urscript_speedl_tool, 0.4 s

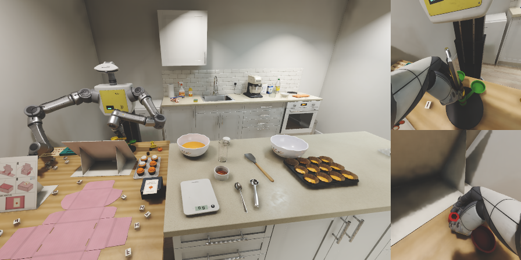R -1155 759 861, 22 92 -32, -83 0 -56, 20, tips 16 32 134, 26 68 135, 7 68 135, -11 45 61. L -637 624 1281, 26 92 29, 75 0 -66, 17, tips 16 -33 133, 26 -68 135, 7 -65 134, -11 -47 60. Base. Camera 779, 0 41 91, 100 1 0

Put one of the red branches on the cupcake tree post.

speedl(in_tool([0.067, -0.051, -0.111, 0.26, -0.11, -0.43]), a=5) # right
rq_move(243) # right
set_thumb([0.000, 0.000, 0.000]) # right
set_index([-0.001, -0.002, -0.002]) # right
set_middle([0.000, 0.000, 0.000]) # right
set_ring([0.000, 0.000, 0.000]) # right
speedl(in_tool([0.000, 0.000, -0.003, 0.00, 0.00, 0.00]), a=5) # left
rq_move(208) # left
set_thumb([0.009, 0.046, 0.014]) # left
set_index([0.004, -0.028, 0.009]) # left
set_middle([0.000, -0.024, 0.008]) # left
set_ring([0.000, 0.000, 0.000]) # left
set_base([0.000, 0.000, 0.000])
